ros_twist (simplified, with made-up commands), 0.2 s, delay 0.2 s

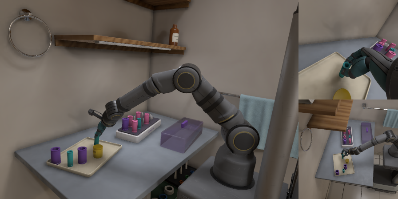R 629 157 79, 39 28 -87, 58 -82 0, 15, tips 12 24 104, 18 52 105, 3 53 105. Base. Camera -79 692 466, 60 -77 -23, -78 -62 6

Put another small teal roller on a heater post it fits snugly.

twist: {linear: {x: -0.015, y: -0.210, z: 0.119}, angular: {x: 0.00, y: -0.01, z: -0.65}}
gripper: {position: 0.000}
thumb: {thumb_x: 0.000, thumb_y: 0.000, thumb_z: 0.000}
index: {index_x: 0.000, index_y: 0.000, index_z: 0.000}
middle: {middle_x: 0.000, middle_y: 0.000, middle_z: 0.000}
cmd_vel: {linear: {x: 0.000, y: 0.000}, angular: {z: 0.00}}
